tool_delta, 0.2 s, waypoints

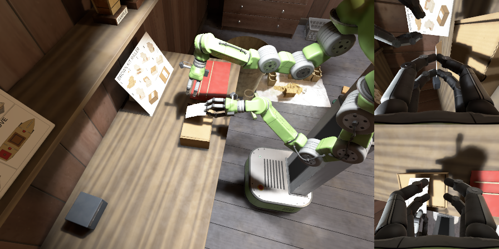R -1 793 750, -24 96 -17, 17 21 96, 30, tips 18 -23 147, 18 23 147, -18 23 147, -18 -23 147. L 74 826 659, -95 26 16, 25 97 -4, 0, tips 19 5 147, 18 -6 146, -18 -4 146, -18 7 146. Base. Camera 996, -2 83 56, 100 3 0

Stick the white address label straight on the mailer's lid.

R499495505500500500501t500500500i500500500m500500500r500500500 L502522500501500500500t500486493i500520490m500519490r500482491 B500501500
